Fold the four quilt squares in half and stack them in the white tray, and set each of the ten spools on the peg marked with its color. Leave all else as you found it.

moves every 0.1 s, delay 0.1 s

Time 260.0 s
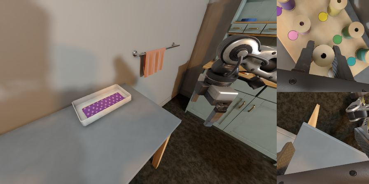C537 R557569308500600500491500400108e617536276 L335589259453588500499500600032e376532189

L500504500
L500504501
L500504501
L500505500
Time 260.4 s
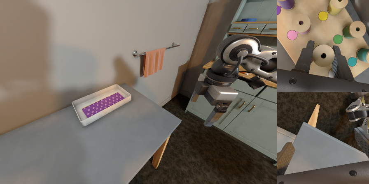C537 R557569308500600500491500400108e617536276 L334590259453588500499500600032e376532190

L500506500
L500506500
L500506500
L500505500
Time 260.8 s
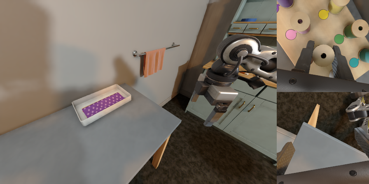C537 R557569308500600500491500400108e617536276 L334593259453588500499500600032e375532190

L500505500
L500506500
L500506500
L500505500
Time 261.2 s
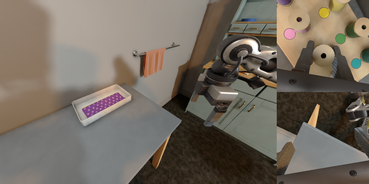C537 R557569308500600500491500400108e617536276 L334596259453588500499500600032e375531191

L500505500
L500505500
L500504500
hold
